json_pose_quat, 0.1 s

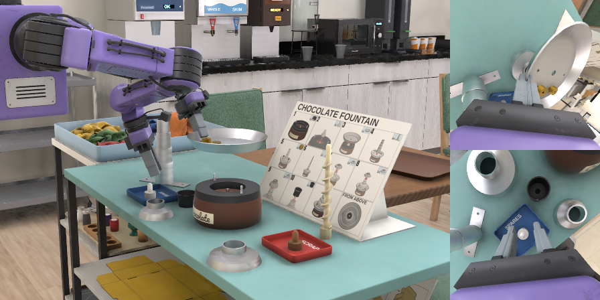R 411 -15 90, 29 -19 -94, -53 -84 0, 37. L 608 64 154, 11 -53 -84, 17 -82 54, 3. Base. Camera -310 -1543 537, 51 83 -23, 85 -53 0
{"right": {"position": [0.411, -0.015, 0.090], "rotation": [0.051, 0.946, -0.274, 0.168], "gripper": 0.037}, "left": {"position": [0.608, 0.064, 0.154], "rotation": [0.281, 0.954, 0.097, 0.027], "gripper": 0.003}, "base": [0.000, 0.000, 0.000]}

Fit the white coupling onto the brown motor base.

{"right": {"position": [0.406, 0.009, 0.074], "rotation": [0.047, 0.945, -0.277, 0.168]}, "left": {"position": [0.607, 0.063, 0.157], "rotation": [0.290, 0.952, 0.097, 0.028], "gripper": 0.000}}
